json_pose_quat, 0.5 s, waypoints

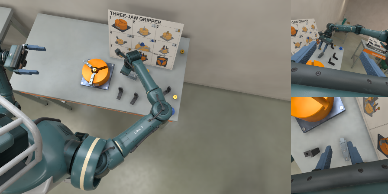R 539 -167 105, 5 31 -95, 98 -19 -1, 40. L 393 160 362, 18 -98 -7, -98 -18 11, 110. Base. Camera 150 -385 1079, 25 7 -97, 23 -97 -1
{"right": {"position": [0.539, -0.167, 0.105], "rotation": [0.105, -0.764, -0.626, -0.118], "gripper": 0.040}, "left": {"position": [0.393, 0.160, 0.362], "rotation": [0.467, 0.587, -0.436, 0.497], "gripper": 0.110}, "base": [0.000, 0.000, 0.000]}

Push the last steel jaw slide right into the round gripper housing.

{"right": {"position": [0.541, -0.199, 0.086], "rotation": [0.104, -0.752, -0.641, -0.115]}}
